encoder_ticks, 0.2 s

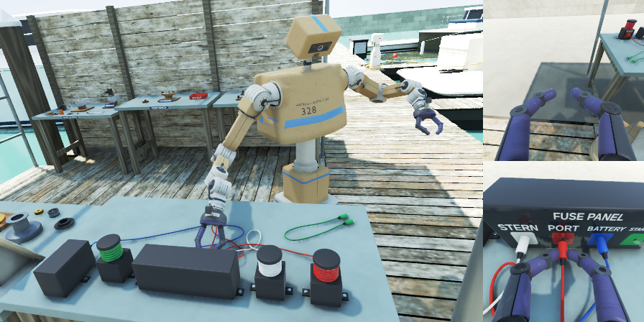R joints -14 34 36 90 -18 -41 136, 358 -722 905, 59 -56 -58, -68 -73 0, 9, tips 0 -14 145, 0 11 146. L joints -21 59 34 120 -54 4 155, 404 370 1069, 72 -51 -47, -58 -81 -1, 23, tips 0 20 146, 0 -19 146. Torso joints 569. Base. Camera 1090 -943 1562, -81 42 -41, 49 87 -8
1891,2431,2455,3070,1848,1584,3591,9,0,-14,145,0,11,146,1809,2725,2436,3413,1431,2097,3811,23,0,20,146,0,-19,146,569,0,0,2048

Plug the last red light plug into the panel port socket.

1906,2440,2450,3049,1846,1589,3588,0,0,3,137,0,-13,133,1810,2725,2435,3413,1431,2096,3812,22,0,19,146,0,-19,146,569,0,0,2048
